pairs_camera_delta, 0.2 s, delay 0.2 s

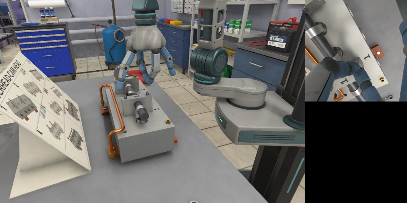R -14 -73 598, 3 88 47, 55 38 -75, 0, tips 0 -6 156, 97 0 156, 0 7 157, -97 0 156. Base. Camera 413, -3 -88 -47

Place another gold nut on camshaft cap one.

position x=-3 y=+12 z=-23 rotation rx=-1.8 ry=-45.7 rz=-24.1 thumb thumb_x=+0 thumb_y=+31 thumb_z=-25 index index_x=+0 index_y=+0 index_z=+0 middle middle_x=+0 middle_y=-45 middle_z=-44 ring ring_x=+0 ring_y=+0 ring_z=+0 | base forward=+0 left=+0 turn_left=+0.0
